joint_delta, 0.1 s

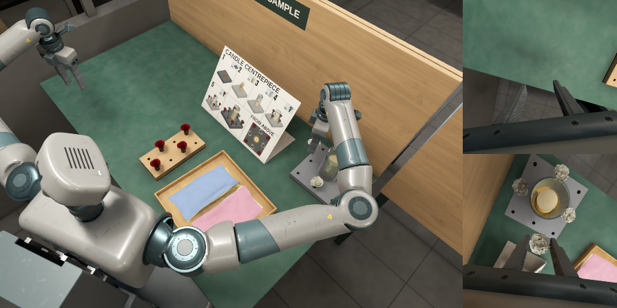R joints 96 58 -81 88 -87 104 -57, 621 -451 169, 0 1 -100, -100 5 0, 46. L joints 108 72 -83 108 -77 111 -142, 487 472 238, 0 0 -100, 0 -100 0, 61. Torso joints 598. Base. Camera -76 -408 1078, 50 20 -84, 39 -92 1

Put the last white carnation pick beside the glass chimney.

R466492491457470460463497 B500500500
